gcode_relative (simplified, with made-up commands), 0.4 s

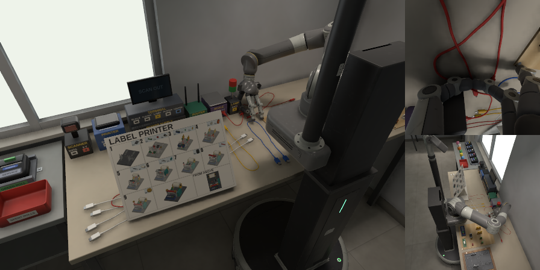R 506 28 8, -25 21 -95, -96 -21 20, 0, tips 0 -11 158, 30 101 173, 0 7 160, -30 98 175. Base. Camera -501 703 816, 72 -30 -63, -40 -91 -2

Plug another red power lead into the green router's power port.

G91 G1 X0.7 Y-0.1 Z1.9
M100 (index) 0.0 -2.8 1.6
M100 (ring) 0.0 -3.4 0.9
